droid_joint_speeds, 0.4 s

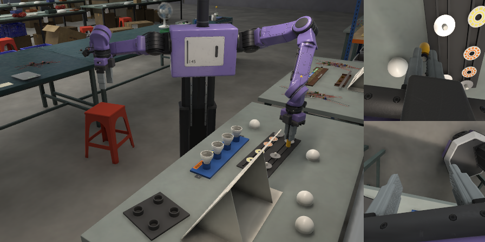R joints 119 111 83 126 -28 -146 -2, 310 -470 327, 0 0 -100, -97 24 0, 75. L joints 121 43 26 96 -51 -57 -15, 514 326 123, 1 0 -100, -87 -49 -1, 11. Torso joints 836. Base. Camera 1653 -230 770, -90 7 -43, 8 100 -1

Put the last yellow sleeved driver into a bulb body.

[0.00, 0.00, 0.00, 0.00, 0.00, 0.00, 0.00, 0.21, 0.36, -0.17, -0.12, 0.78, -0.33, 0.21, 0.67, 0.92, 0.000, 0.000, 0.000, 0.000]
